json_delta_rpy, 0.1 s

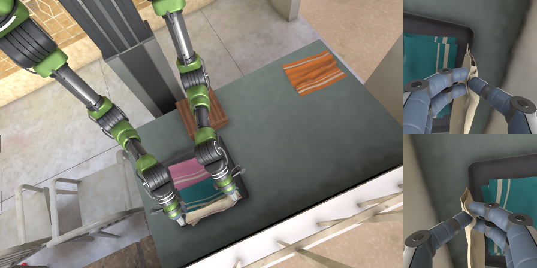R 653 -82 145, 24 0 -97, -97 6 -24, 0, tips 0 -5 141, 12 7 144, -12 7 145. L 656 124 146, 23 0 -97, 97 8 23, 0, tips 0 7 141, 12 -10 144, -12 -10 145. Base. Camera 813 139 1081, -43 -2 -90, 39 90 -20

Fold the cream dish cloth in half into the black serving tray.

{"right": {"position": {"x": -5.4, "y": 0.1, "z": -5.8}, "rotation": {"roll": 0.0, "pitch": -0.9, "yaw": 0.0}}, "left": {"position": {"x": -5.4, "y": 0.1, "z": -5.7}, "rotation": {"roll": 0.0, "pitch": -0.8, "yaw": 0.0}}}
